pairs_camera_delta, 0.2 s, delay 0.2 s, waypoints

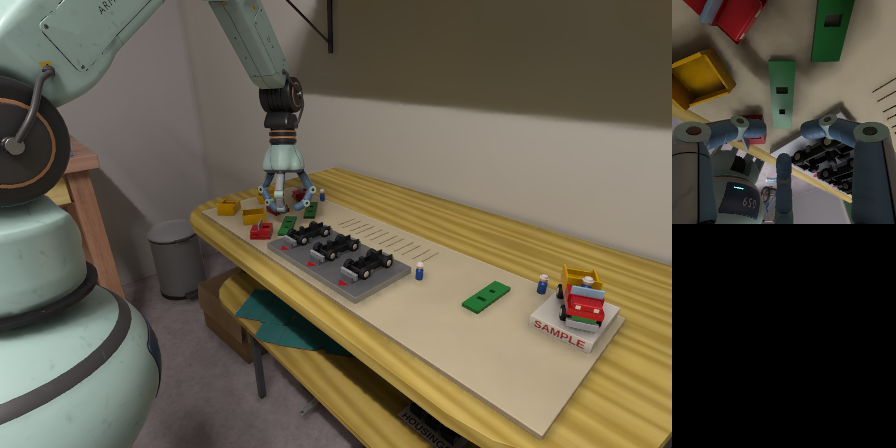R -114 -28 870, 1 98 20, 84 10 -54, 41, tips 0 -29 134, 24 14 132, -24 14 132. Base. Camera 384, -2 -91 -41

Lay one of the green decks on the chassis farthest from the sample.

position x=+0 y=+3 z=+2 rotation rx=+0.1 ry=+0.9 rz=+0.4 grip=-1 thumb thumb_x=+0 thumb_y=+1 thumb_z=-2 index index_x=-1 index_y=+0 index_z=+0 middle middle_x=+1 middle_y=+0 middle_z=+0 | base forward=+0 left=+0 turn_left=+0.0
